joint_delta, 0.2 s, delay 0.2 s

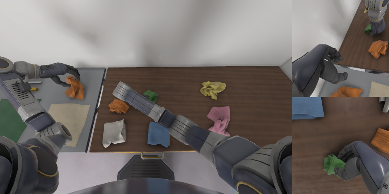R joints -24 39 -37 61 -3 -99 -78, 486 -3 842, 59 -67 -46, -30 34 -89, 26, tips 15 26 124, 21 68 125, 4 67 125, -12 66 121, -28 67 109. L joints 45 43 -5 77 59 -109 -66, 495 372 1002, 15 -19 -97, -61 75 -25, 40, tips 15 -19 125, 21 -74 126, 4 -75 125, -12 -75 122, -28 -77 109. Torso joints 623. Base. Head 0 57. Camera 103 2 1471, 54 0 -84, 0 -100 0

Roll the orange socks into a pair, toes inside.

R500504507500509496497498t500501500i500499500m500499500r500500500l501502500 L500500500500500500500499t500500500i500500500m500500500r500499500l500499500
